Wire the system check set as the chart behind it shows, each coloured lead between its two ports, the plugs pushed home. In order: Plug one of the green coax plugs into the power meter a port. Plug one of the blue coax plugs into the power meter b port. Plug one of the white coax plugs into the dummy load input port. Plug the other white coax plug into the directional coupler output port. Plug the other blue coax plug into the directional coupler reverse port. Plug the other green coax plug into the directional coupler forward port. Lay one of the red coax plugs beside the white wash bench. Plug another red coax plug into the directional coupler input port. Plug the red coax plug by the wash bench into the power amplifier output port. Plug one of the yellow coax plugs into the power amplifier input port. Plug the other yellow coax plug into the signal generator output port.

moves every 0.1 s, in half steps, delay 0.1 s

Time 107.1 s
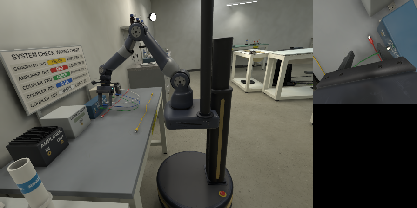C522 R402595487490594466405500530072e474488492

R495524483502478500500
R497522483500490500500
R500514488
hold
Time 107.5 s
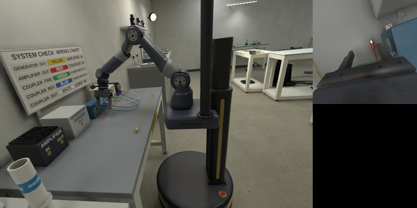C522 R401599484494594466402501519072e470491491

R502500500
hold
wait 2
R500512500500498502497
R498526498500494502494
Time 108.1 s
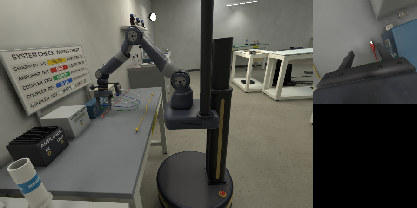C522 R401600483494594466402500519072e470491491

R498540498500492500500
R498544500502492500500
R500538500
R500526500500498500500
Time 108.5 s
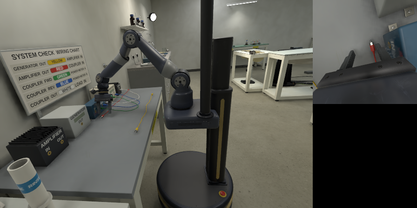C522 R400609483495594466401500514066e464496491

R500516500
R502508500
R502502500
R502500500
